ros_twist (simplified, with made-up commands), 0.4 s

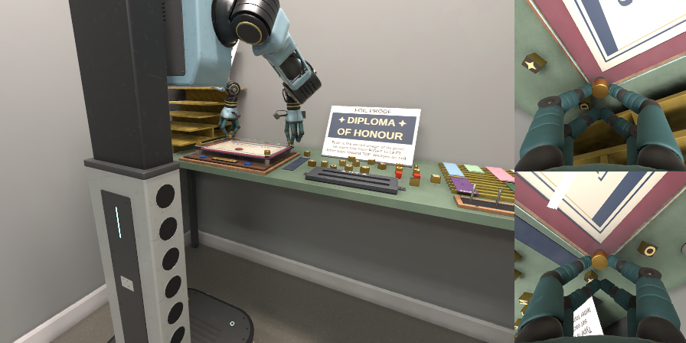R 596 -157 871, 6 -6 -100, 74 67 0, 17, tips 18 -17 131, 19 16 131, -19 6 127, -19 -6 127. L 593 193 871, 7 16 -98, -88 48 1, 16, tips 19 16 130, 19 -16 130, -19 -5 127, -19 5 127. Base. Camera -515 -559 1074, 85 45 -29, 47 -88 2

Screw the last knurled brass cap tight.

right_twist: {linear: {x: 0.013, y: 0.028, z: 0.001}, angular: {x: -0.01, y: -0.01, z: 1.68}}
right_gripper: {position: 0.026}
right_thumb: {thumb_x: 0.001, thumb_y: -0.036, thumb_z: 0.008}
right_index: {index_x: 0.000, index_y: 0.046, index_z: 0.013}
right_middle: {middle_x: 0.000, middle_y: 0.023, middle_z: 0.007}
right_ring: {ring_x: 0.000, ring_y: -0.024, ring_z: 0.006}
left_twist: {linear: {x: -0.031, y: 0.002, z: 0.000}, angular: {x: -0.06, y: -0.15, z: 1.66}}
left_gripper: {position: 0.025}
left_thumb: {thumb_x: 0.000, thumb_y: 0.041, thumb_z: 0.012}
left_index: {index_x: -0.001, index_y: -0.058, index_z: 0.022}
left_middle: {middle_x: 0.000, middle_y: -0.037, middle_z: 0.015}
left_ring: {ring_x: 0.000, ring_y: 0.038, ring_z: 0.015}
cmd_vel: {linear: {x: 0.000, y: 0.000}, angular: {z: 0.000}}
